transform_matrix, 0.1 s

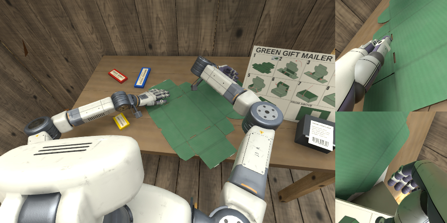R 692 -308 902, -20 -87 -45, 91 1 -42, 57, tips 15 11 124, 21 83 126, 4 83 125, -12 83 121, -28 85 109. L 598 81 798, 18 -17 -97, -71 66 -24, 30, tips 55 -104 74, 26 -144 97, 4 -153 102, -18 -145 98, -40 -122 85. Base. Camera 44 -145 1533, 58 17 -80, 15 -98 -10
right matrix: -0.371 0.906 -0.204 0.692 0.492 0.006 -0.871 -0.308 -0.788 -0.424 -0.447 0.902; gripper: 0.057; thumb: 0.015 0.011 0.124; index: 0.021 0.083 0.126; middle: 0.004 0.083 0.125; ring: -0.012 0.083 0.121; little: -0.028 0.085 0.109
left matrix: -0.684 -0.708 0.177 0.598 -0.729 0.664 -0.165 0.081 -0.001 -0.242 -0.970 0.798; gripper: 0.030; thumb: 0.055 -0.104 0.074; index: 0.026 -0.144 0.097; middle: 0.004 -0.153 0.102; ring: -0.018 -0.145 0.098; little: -0.040 -0.122 0.085
base: 0.000 0.000 0.000

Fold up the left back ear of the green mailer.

right matrix: -0.371 0.906 -0.204 0.691 0.492 0.006 -0.871 -0.308 -0.788 -0.424 -0.447 0.902; thumb: 0.015 0.011 0.125; little: -0.027 0.085 0.109
left matrix: -0.706 -0.687 0.172 0.608 -0.708 0.685 -0.171 0.083 -0.001 -0.242 -0.970 0.795; index: 0.026 -0.143 0.097
